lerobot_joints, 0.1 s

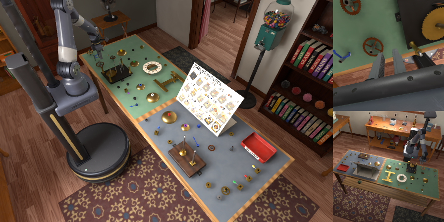R joints -40 32 105 1 44 41, 346 260 127, -1 -1 -100, -2 -100 1, 20. Torso joints 577. Base. Camera -62 -1179 1099, 38 52 -77, 80 -60 -1
{"j1.pos": -40.1, "j2.pos": 31.9, "j3.pos": 104.6, "j4.pos": 1.0, "j5.pos": 43.6, "j6.pos": 40.6, "grip.pos": 18, "t1.pos": 576.6, "forward.pos": 0.0, "left.pos": 0.0, "turn_left.pos": 0.0}

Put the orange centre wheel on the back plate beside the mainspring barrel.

{"j1.pos": -44.1, "j2.pos": 36.9, "j3.pos": 100.8, "j4.pos": 1.3, "j5.pos": 41.8, "j6.pos": 41.5, "grip.pos": 18, "t1.pos": 576.6, "forward.pos": 0.1, "left.pos": 0.0, "turn_left.pos": 0.0}
